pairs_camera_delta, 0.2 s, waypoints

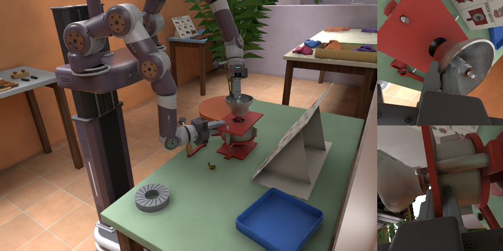R 130 0 1093, 90 -23 36, 5 90 44, 12. L 197 -117 1127, 4 100 -9, -1 -9 -100, 8. Base. Camera 622, -4 -89 -44

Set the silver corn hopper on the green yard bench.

R: position x=+0 y=+0 z=+0 rotation rx=-0.2 ry=+0.1 rz=-0.1 grip=-12 | L: position x=-1 y=-31 z=-16 rotation rx=-0.1 ry=+0.0 rz=+0.2 grip=-7 | base forward=+0 left=+0 turn_left=+0.0
